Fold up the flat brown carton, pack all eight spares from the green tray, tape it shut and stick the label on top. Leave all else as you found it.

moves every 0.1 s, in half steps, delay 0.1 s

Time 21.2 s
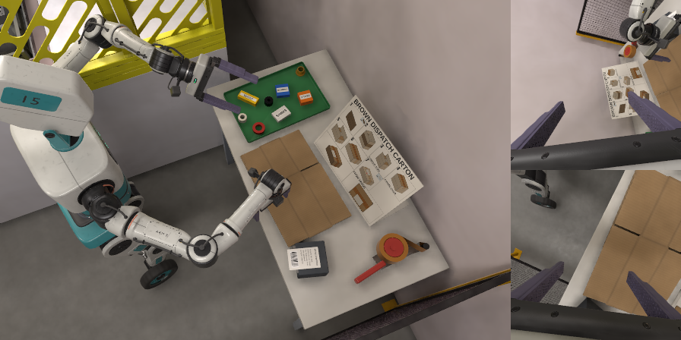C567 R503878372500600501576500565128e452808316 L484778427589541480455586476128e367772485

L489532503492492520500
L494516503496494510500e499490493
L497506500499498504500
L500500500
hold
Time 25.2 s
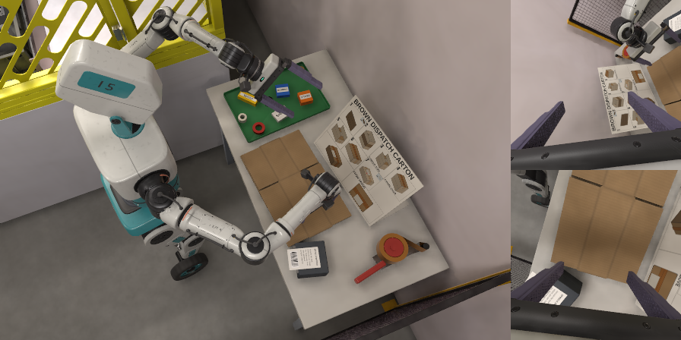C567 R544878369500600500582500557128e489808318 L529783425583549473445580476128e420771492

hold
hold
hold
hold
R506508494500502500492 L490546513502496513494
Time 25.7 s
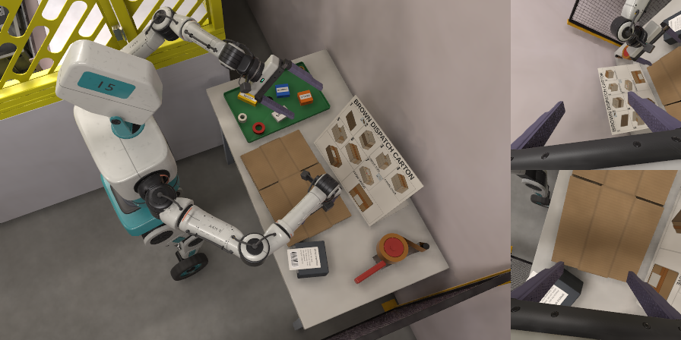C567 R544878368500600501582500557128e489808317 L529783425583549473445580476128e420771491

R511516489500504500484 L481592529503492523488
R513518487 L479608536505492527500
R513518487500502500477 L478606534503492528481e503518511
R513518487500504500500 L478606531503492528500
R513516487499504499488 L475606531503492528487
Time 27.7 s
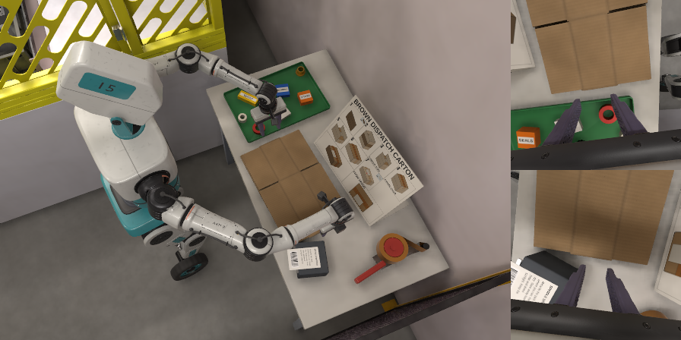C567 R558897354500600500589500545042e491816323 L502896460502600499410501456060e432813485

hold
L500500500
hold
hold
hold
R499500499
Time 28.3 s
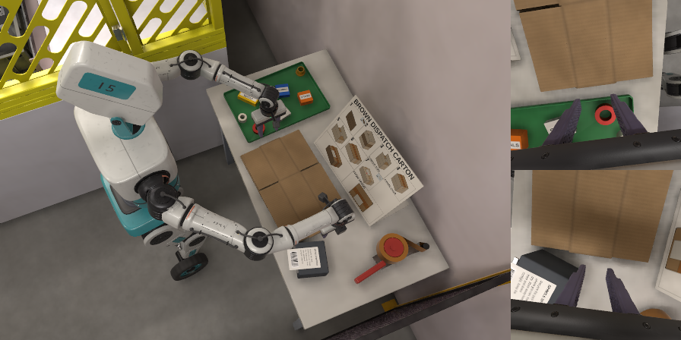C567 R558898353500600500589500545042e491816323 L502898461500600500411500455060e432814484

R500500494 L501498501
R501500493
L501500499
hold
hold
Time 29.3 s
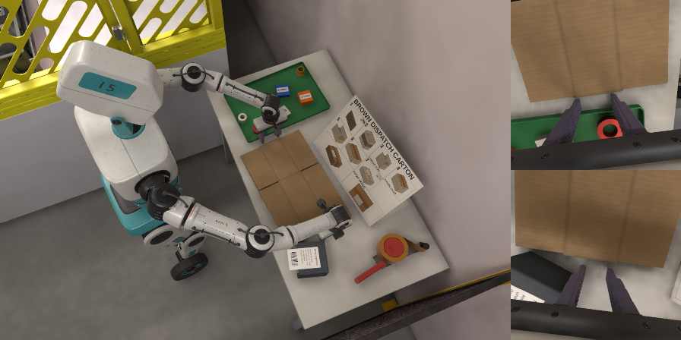C567 R558912352500600499589501545042e491822327 L503912459500600500410500456060e433822475

R488500527 L503504494
R486490528500500500500
R486478526
R488470530 L501500496
R488468533
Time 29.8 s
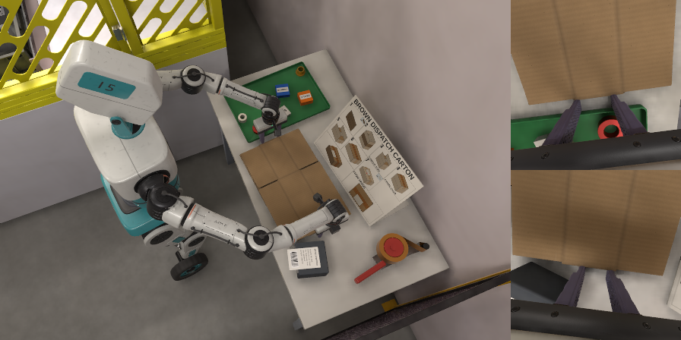C567 R555908357501600498590500544042e491820325 L503912461500600501410500456060e433823474

R486470534
R486470534
R488466533 L507500482489500494500
R490460527 L507500479480498492500
R495454520 L508498477474498489500
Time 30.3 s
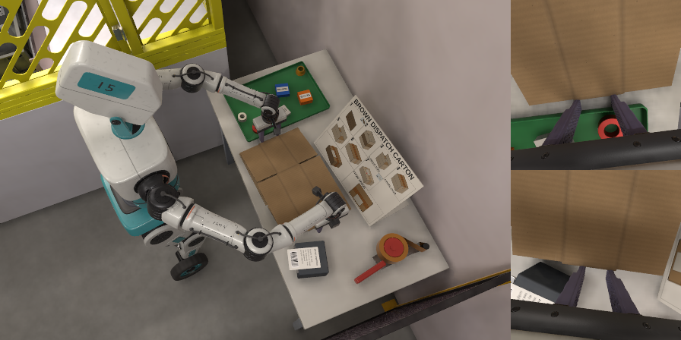C567 R554899360501600498590500544042e491816323 L503912461501600497410500456060e432823478

R496450513 L510496473472500486500
R496444510 L511494472467500485500
R495440514 L510494473467500485500
R490436521 L510496476467500485500
R488436527 L511494474467500485500
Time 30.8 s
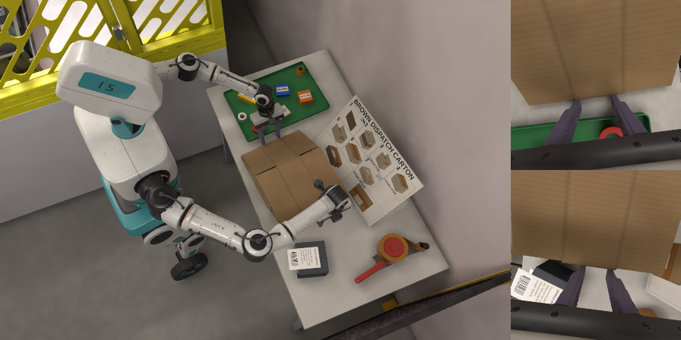C567 R553884362500600499590500544042e491811321 L505912456514595471410500456060e425827492

R483442534 L511494472469500483500e478524529
R481450543 L512496470470500485500e478524520
R478458548 L512496476470500485500
R475468551e507486515 L512494479470500485500
R472480554e507484515 L511494477470500485500
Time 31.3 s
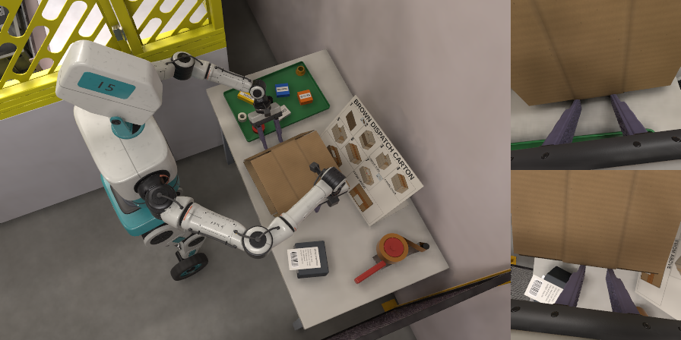C567 R548871373500600500590500544042e492806323 L508911450526580446410500456060e419835497

R472488557e509492520 L511492477472500486500
R471496558 L510490481476500488500
R470504560 L508488486477500489500
R472510557 L506488489483500492500
R475514551 L504488487490500496500
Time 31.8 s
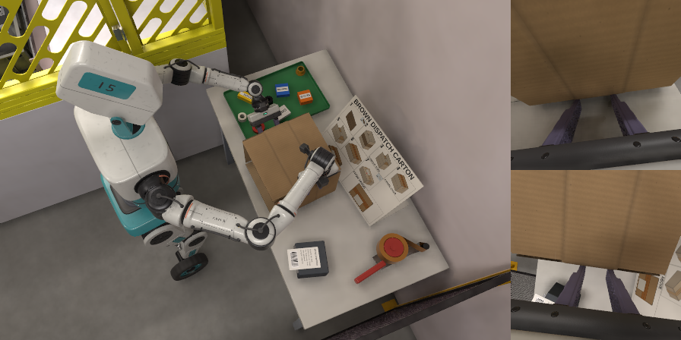C567 R540870389500600500590500544042e494806330 L510908445534563430410500456060e416843495

R477516547
R479516544 L500498497499500499500
R482518538
R486516526
R508496483 L500498500503500503500
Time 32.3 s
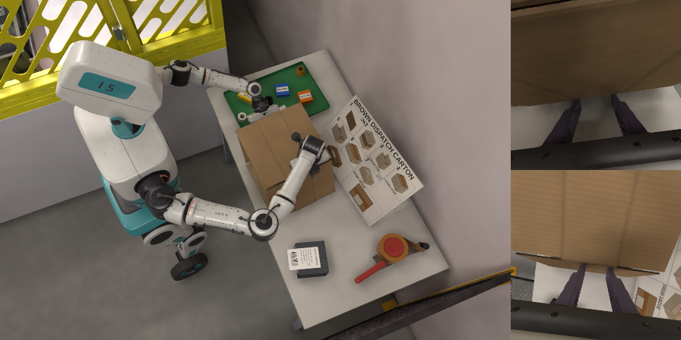C567 R535875400500600500590500544042e496808336 L511907444535562429410500456060e416843495

R530474440 L500500500507500504500
R541470415 L500502500516500507500
R543478410 L499506501521500510500
R543492410 L499506501527500512500
R544504409 L499506501528500514500
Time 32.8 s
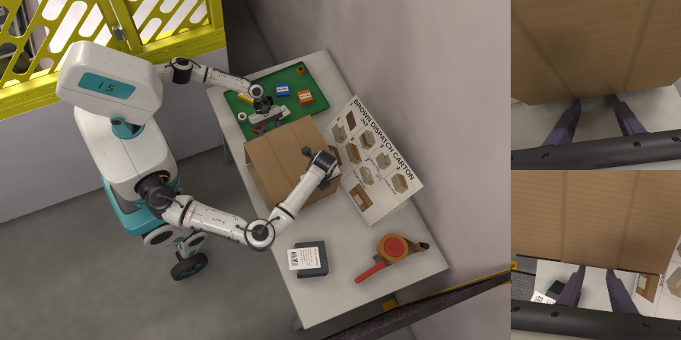C567 R545869379500600500590500544042e492806325 L511908445529575441410500456060e419837495

R544518409 L499506501528500514500e534458477
R544530412 L500508503528500514500
R541538417 L500506503526500514500
R534538427 L497498506523500511500
R519514455 L490460519514500505500
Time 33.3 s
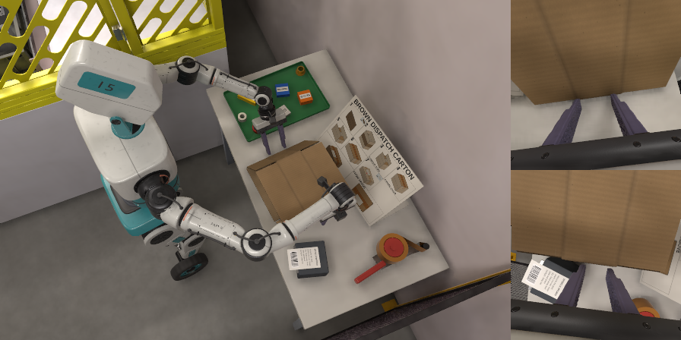C567 R557878356499600500590501544042e490808320 L510909445519590462410500456060e427828488

R507488482 L481426529506498503490
R501474493 L476416527506490506500e491440550
R500474494 L473422513511484511477
R500478492 L470426499514478514500
R500478492 L470428493516474515488
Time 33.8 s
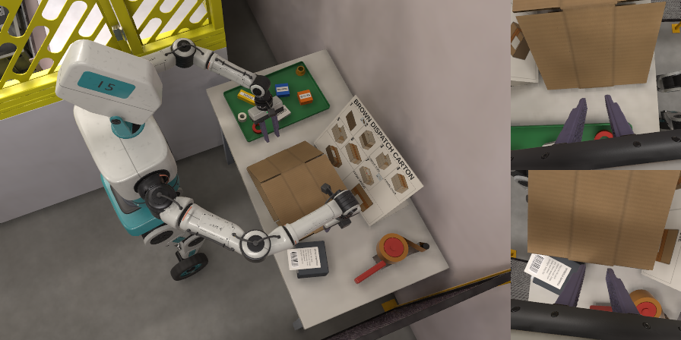C567 R557873352500600500590500544042e490807319 L504888450516595473416499445037e425812498

R494476494 L470430493517472517500
R490476496 L469430492517472517487e511436480
R489478497 L469428492517472517500e511438474
R487478499 L469428492517472517488e512444467
R487478499 L466430492516472515500e508446469
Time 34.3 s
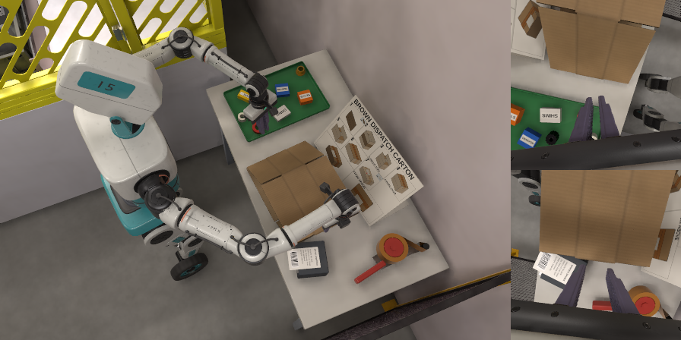C567 R555866351500600500590500544042e488804316 L495868448507599492435499424000e428795493

R489480497 L469434492516476515500e507450465
R493488499 L482460496509486511500
R499496501 L496488499
hold
L500502500500500500500
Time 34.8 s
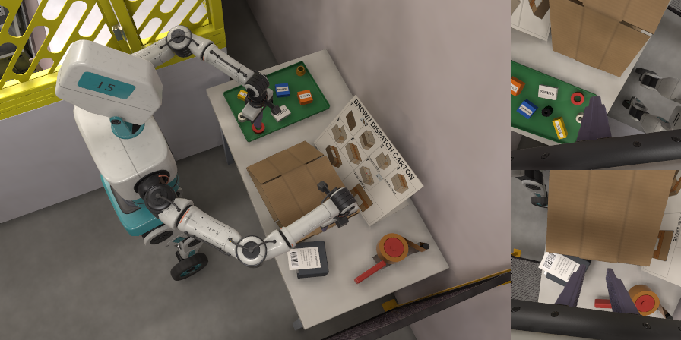C567 R553863351500600500590500544042e488804315 L491859447500600500444500417000e429788488

hold
L500500500
B499500499
B491500494
B476500485
B461501476
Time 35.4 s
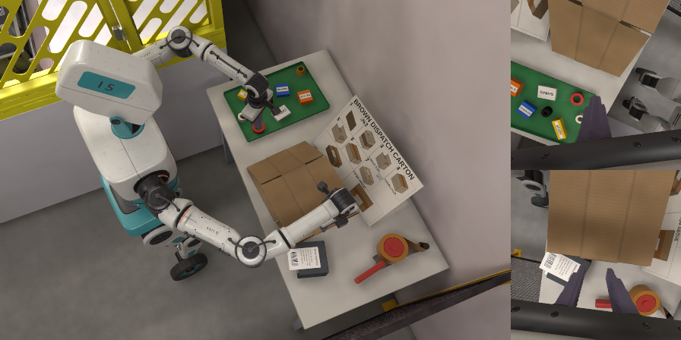C567 R551864348499600500590501543042e482804311 L490860445499600500443499418000e426788485

R494496494 B452501471
R496496496 L497498497 B450501469
R500500500 B456501472
B467501479
B483501490
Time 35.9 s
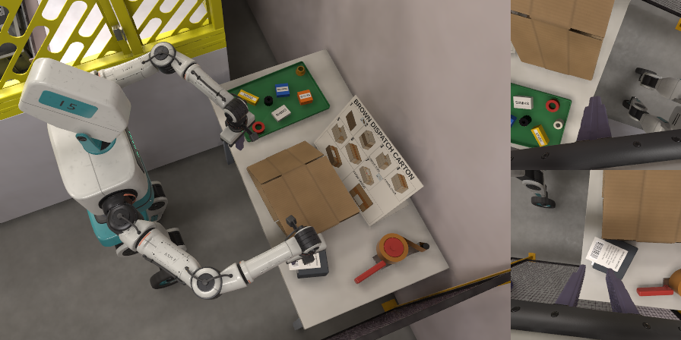C567 R521863317500600500594500533042e450804289 L471859420500600500435500424000e414788468

R504502504 L504502504
hold
hold
hold
hold
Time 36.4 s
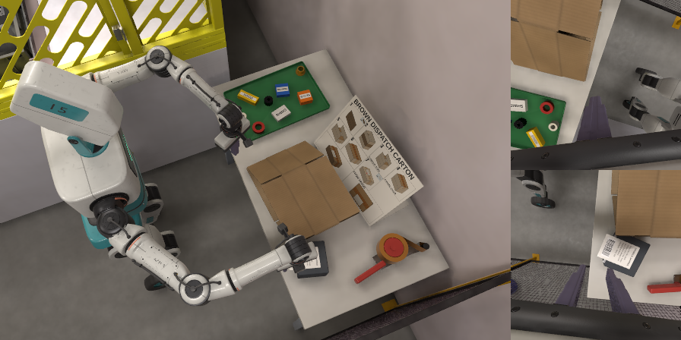C567 R519863315500600500595500532042e449804289 L470859419500600500434500425000e413788468

hold
R499504504501498499500
R488520524506490489500
R477540547511482480504
R470548560515478476500
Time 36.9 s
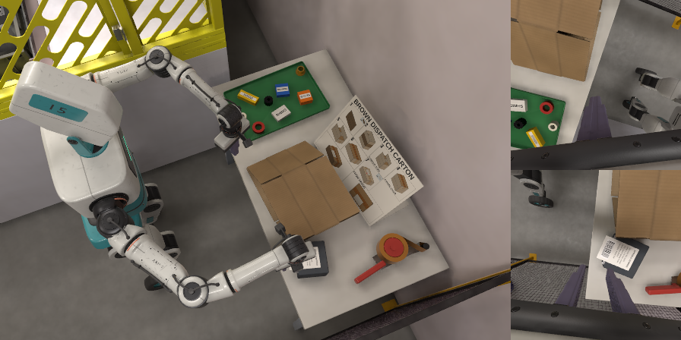C567 R517866319506600503593494537042e445806283 L470859419500600500434500425000e413788468

R470546563517478474500
R468546561515478476500
R468546561515478476500
R468546564515476476500
R471544561517478474500
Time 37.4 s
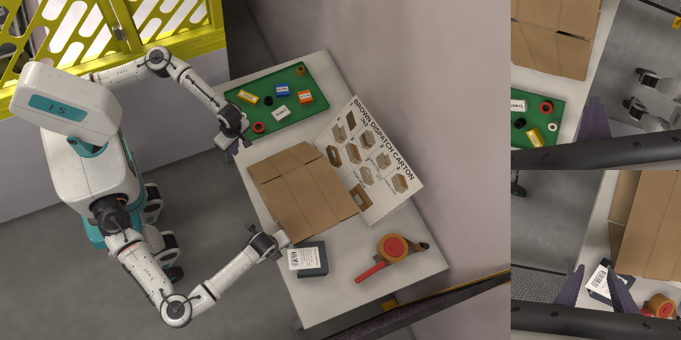C567 R508879336527594520578467553046e433809273 L470859419500600500434500425000e413788468

R484536554519484474500
R499526544519488474503
R507516535521494473500
R513510530524498473500
R517506525525500471500
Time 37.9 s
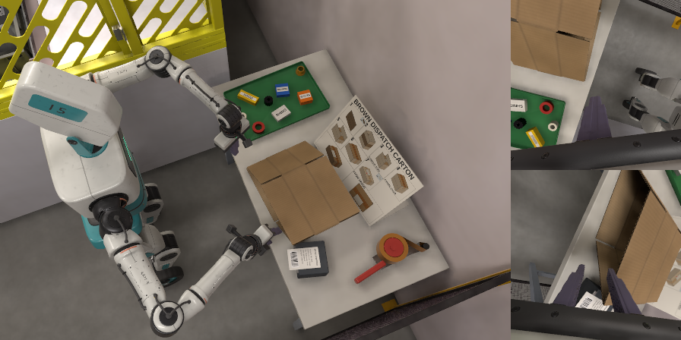C567 R507887349546579540559439553046e427810269 L470859419500600500434500425000e413788468

R516504524524500473496
R510502518517500483500
R504500510508500491500
R503500506506500494500
R503500503506500494500
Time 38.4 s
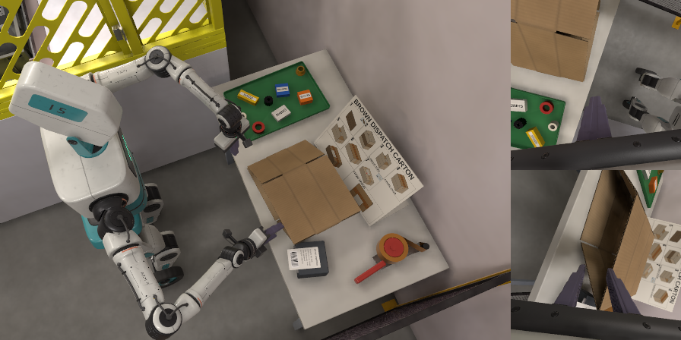C567 R509888354558563551547422542043e426811268 L470859419500600500434500425000e413788468

R503500503506500494500
R503500503504500496500
R503500506504498496500
R502500510506498494500e494514500
R502500510506500494500e493520499
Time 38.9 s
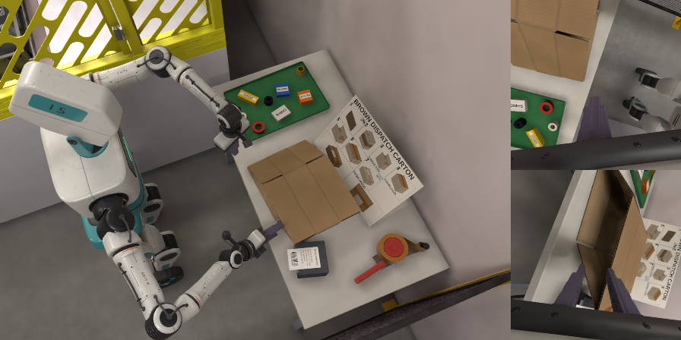C567 R510888355561558555543418538043e426813268 L470859419500600500434500425000e413788468

R500502503503500494500e487522496
R503498506504500493500e484530496
R501500507506500494500e479540496
R503498500507500493500e473544496
R503498497507500493500e475538497
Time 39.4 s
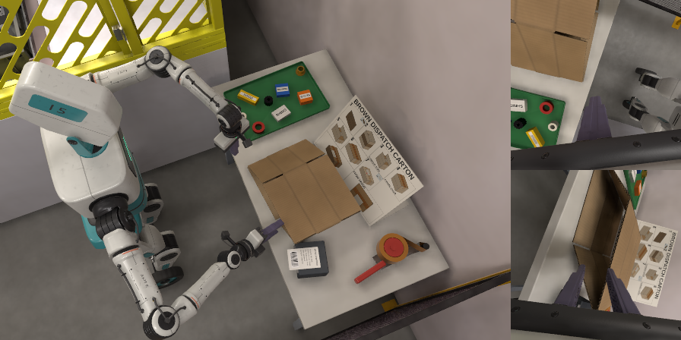C567 R510888357564551557538414534043e421822267 L470859419500600500434500425000e413788468

R503498500506502491500
R503498503506502491500
R501498504507500493500
R501498504507500493500
R499496504514500486500
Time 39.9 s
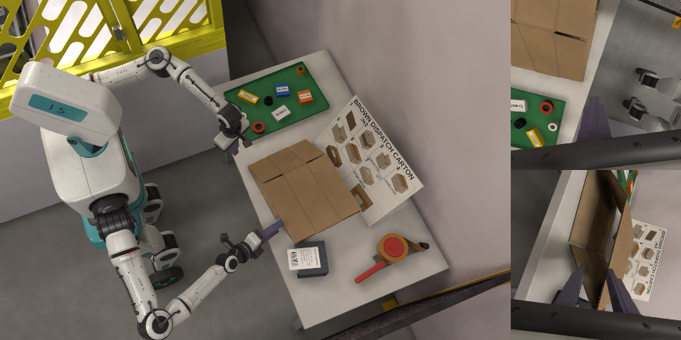C567 R511887357568543560532410528043e415831267 L470859419500600500434500425000e413788468

R497490506521500476500
R494488503524500473500
R492484500524500473500
R489484500525502471500e452560532
R487484502524502473500e469546529
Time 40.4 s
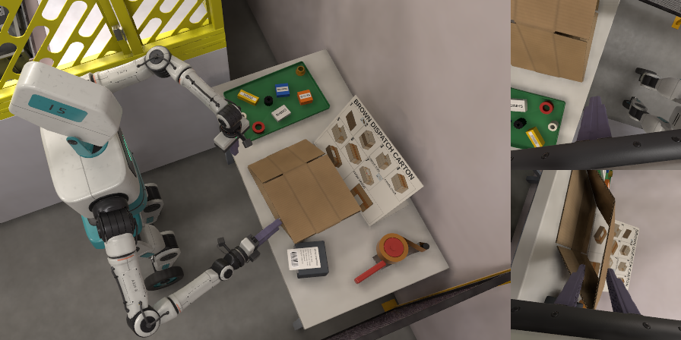C567 R509884358574514566511401509043e399852274 L470859419500600500434500425000e413788468

R494488500515500481500
R499496501
hold
hold
hold
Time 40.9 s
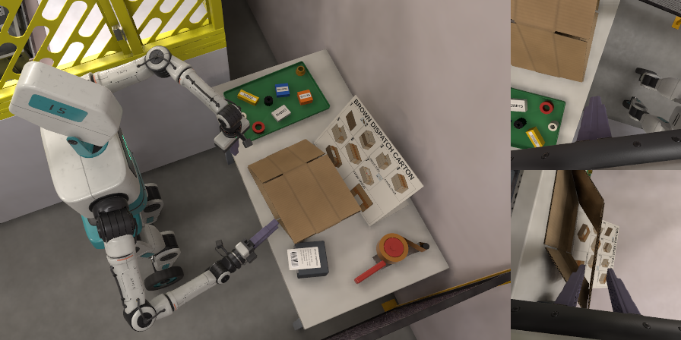C567 R508882358575500566500400500043e398855276 L470859419500600500434500425000e413788468

hold
hold
R501500501
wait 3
R527502527e533508515
R554502553e565514530
R564500557e571512536
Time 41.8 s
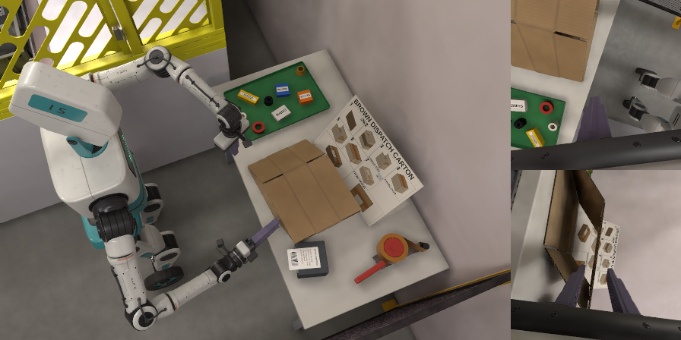C567 R512882362575499566499400500043e405857280 L470859419500600500434500425000e413788468

R559502552e565508536
R556500549e563504536
R557500550e563502539
R557502550
R553500546
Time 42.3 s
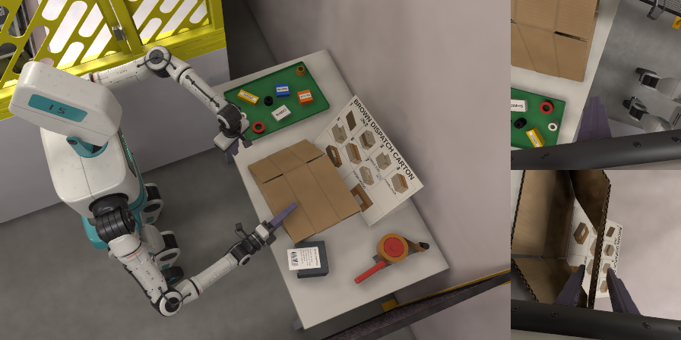C567 R529882377575499566499400500043e422859291 L470859419500600500434500425000e413788468

R531500528
R509500508
hold
R499500499500500500486
hold
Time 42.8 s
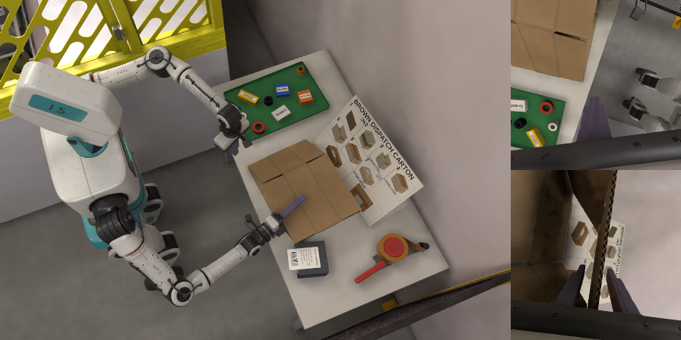C567 R534882382575500566500400500043e426859295 L470859419500600500434500425000e413788468

hold
hold
R500500500500500500485
hold
R500500500500500500486
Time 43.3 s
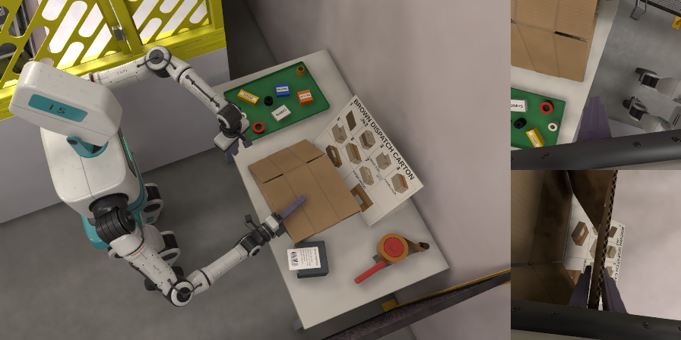C567 R534882382575500566500400500014e426859295 L470859419500600500434500425000e413788468

hold
R500492500
R500454500
R501414499499500501500
R499408499494500511500
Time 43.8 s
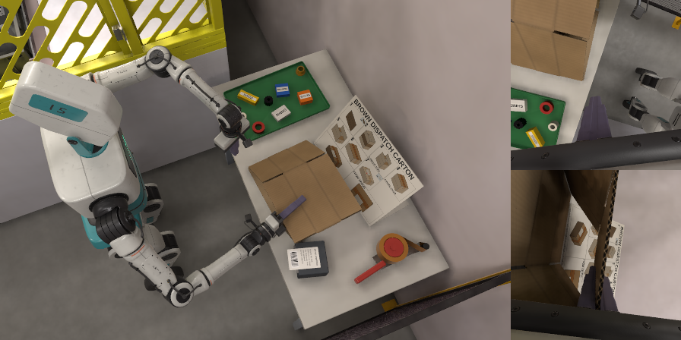C567 R534876382575500566500400500003e426857292 L470859419500600500434500425000e413788468

R494418497490500521500
R490428496488500527500
R489434497485500530500
R489440497486500531500e541440481
R489448494485500533500e544436487
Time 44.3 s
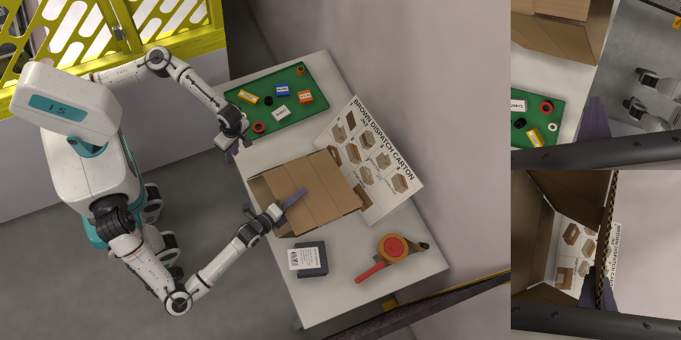C567 R532855381571527565525404513003e431846286 L470859419500600500434500425000e413788468

R489464492485500533500
R489476494485500533500
R490482493483500531500
R489482494483500531500
R489484494485500533500
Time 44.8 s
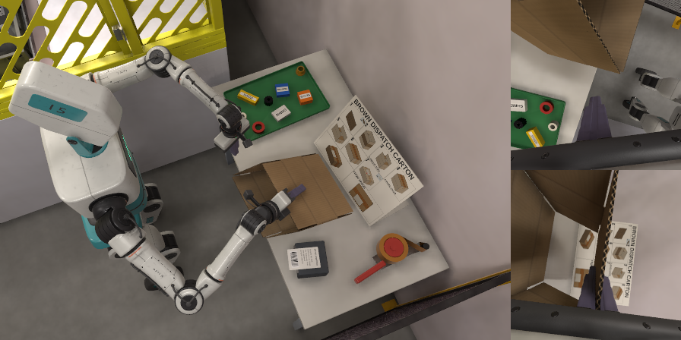C567 R529846379558558558553420527003e443834290 L470859419500600500434500425000e413788468

R489484494485500533500
R489488494485500533500
R489490494482500533500
R487492493482500533500
R487496493485500533500
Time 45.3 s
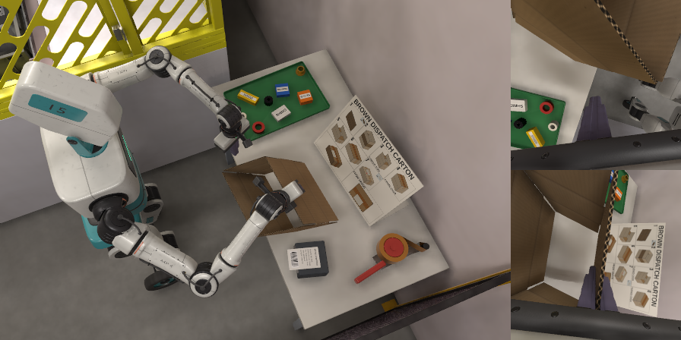C567 R525843377534582546575447538003e455824304 L470859419500600500434500425000e413788468

R489500494485502533500
R489500494483502531500
R487500496482500533500
R487502496482500533500e522444558
R490502496483500531500e516436555
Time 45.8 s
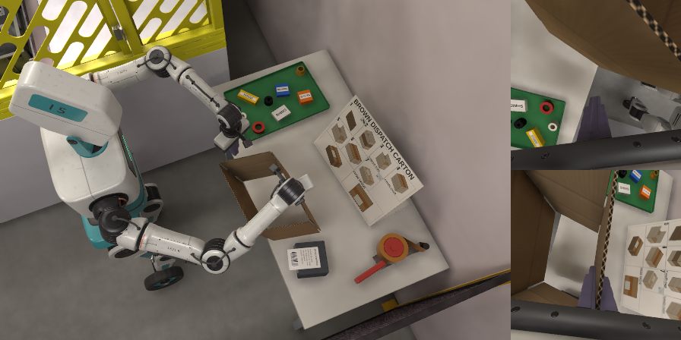C567 R522843376505595532587481544003e463812320 L470859419500600500434500425000e413788468

R490498493485500530500e513442563
R494498494490502519500e505466544 Le500500500
R499500499
hold
hold
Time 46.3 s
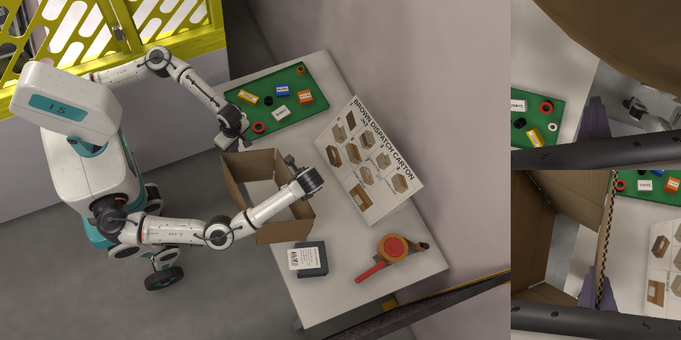C567 R520843375489597523589500545003e464804329 L470859419500600500434500425000e413788468

hold
B495500493
B486500481
B476501468
R496496493 L497496494 B467501456
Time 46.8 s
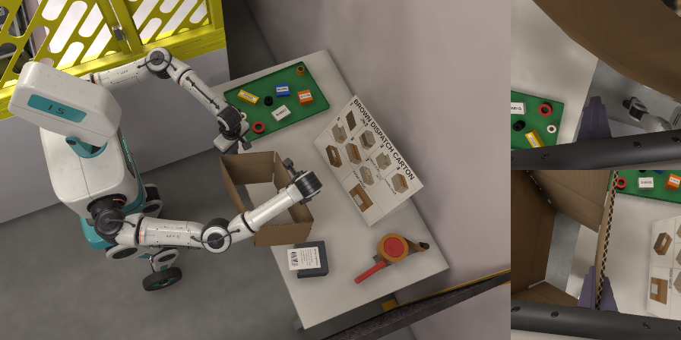C567 R516843367489597523591500541003e456804321 L468859413500600500431500427000e412788462

B459502446
R497498497 B453503438
B449503432
L497498500 B446503428
R499498499 L499500499 B445504426
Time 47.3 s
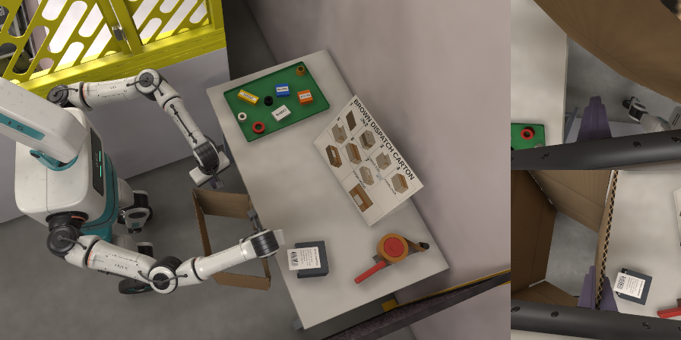C567 R483843322495597525598500519003e411804290 L447859378500600500416500445000e403788438

B446504428
B449504432
B454503438
R500500503 B460502446
B467501456
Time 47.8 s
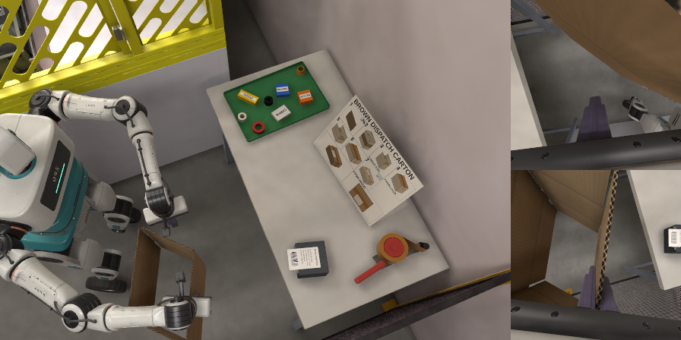C567 R435843283503597526600499493003e359804270 L414859346500600500405500469000e389788416

R503502503500500503500 B476501467
L503500503 B486501480
R504500504
L506502503 B508500500
B521499501
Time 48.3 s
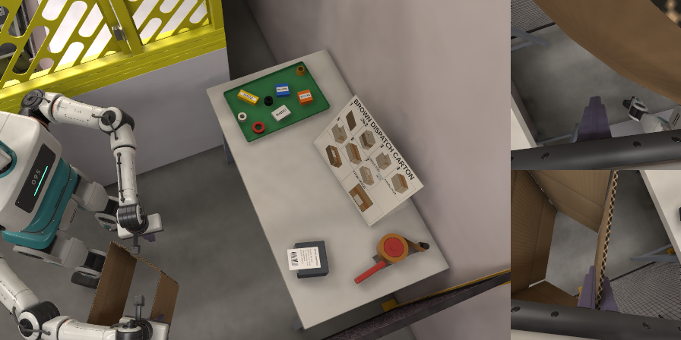C567 R417843273504597526599500484003e346804268 L402859338500600500403500477000e385788411

B534499500
B544500500
B553500500
B558500500
B561500500
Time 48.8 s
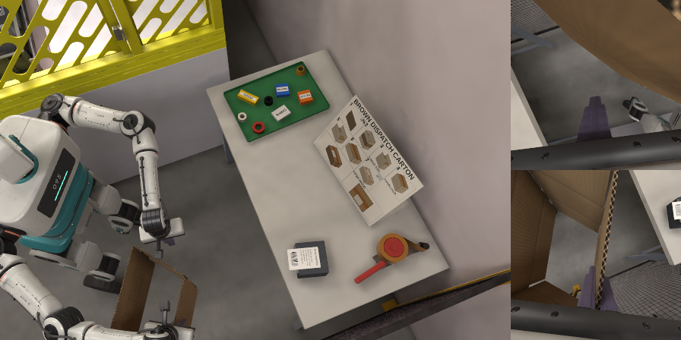C567 R440843268504597525599500484003e371804263 L424859334500600500403500477000e410788406

B560500500
B556500500
R499498501 B549500500
B539500500
B528500500
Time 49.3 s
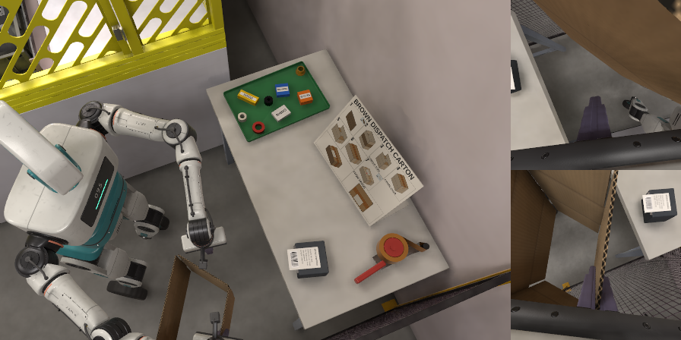C567 R471843262504597526599500484003e400804256 L455859327500600500403500477000e439788399

B515500500
B506500503
B508500512
B518501525
R506504503 L506504503 B529501539
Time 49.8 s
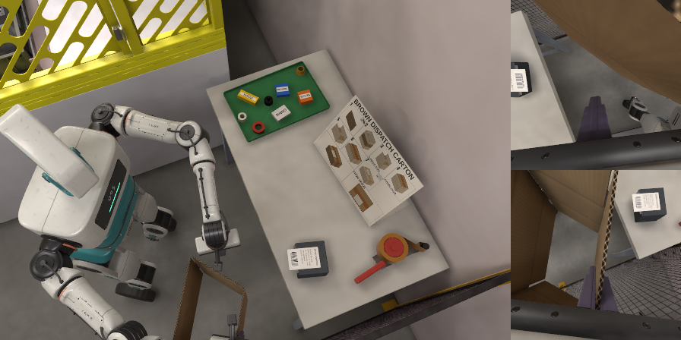C567 R480842263504597526599499487003e411804257 L463858328500600500403500475000e445788401

L507504504 B539501551
R503500503 B546502560
R501498501500498500500 B550503566
R501500504 B553504570
B553504572
